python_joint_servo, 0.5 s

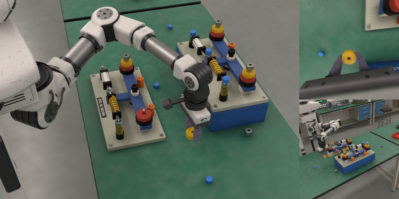R joints -36 101 90 113 80 86 111, 664 -163 895, 0 0 -100, 13 99 0, 41. Torso joints 590. Base. Camera 118 -864 1837, 36 65 -67, 87 -49 -1
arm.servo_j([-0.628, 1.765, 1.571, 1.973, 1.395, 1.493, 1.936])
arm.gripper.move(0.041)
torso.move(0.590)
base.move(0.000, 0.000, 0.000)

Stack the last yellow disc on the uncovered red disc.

arm.servo_j([-1.000, 1.793, 1.413, 2.261, 1.298, 1.554, 2.090])
arm.gripper.move(0.031)
